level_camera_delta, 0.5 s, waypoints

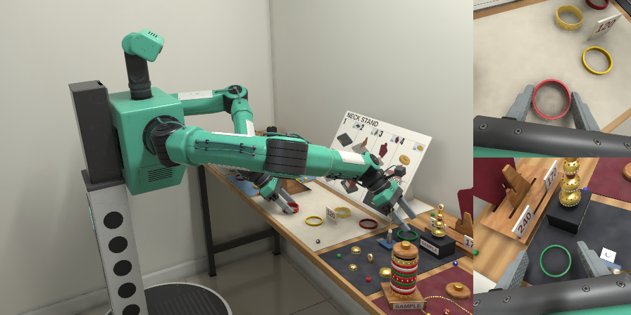R 466 679 1148, 56 74 -36, -55 0 -84, 75. L 136 714 1364, 65 74 -15, -22 0 -98, 56. Base. Camera 732, -3 36 93, 100 7 0

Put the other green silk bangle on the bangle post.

R500501500 L470440540501500500499 B500500500
